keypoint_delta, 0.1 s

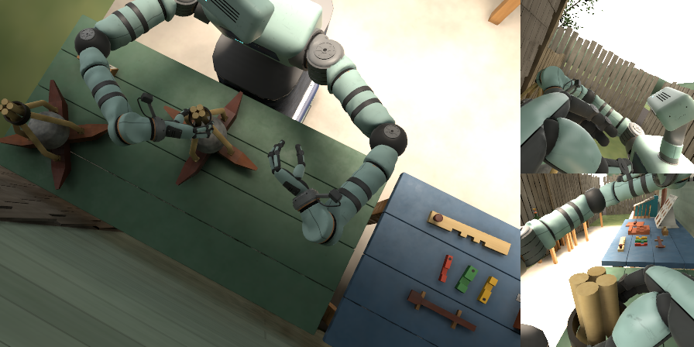R -172 1096 343, 44 64 63, 82 -1 -57, 58, tips 12 4 105, 17 74 106, 4 74 106. L 63 957 228, 11 20 97, 97 18 -15, 26, tips 13 -20 104, 18 -59 105, 3 -58 105. Base. Camera 1370, -1 99 17, 100 1 0

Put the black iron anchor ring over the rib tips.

R500501500512500492488501509t501513500i500493500m500495500 L500500500t500500500m500499500 B500500500
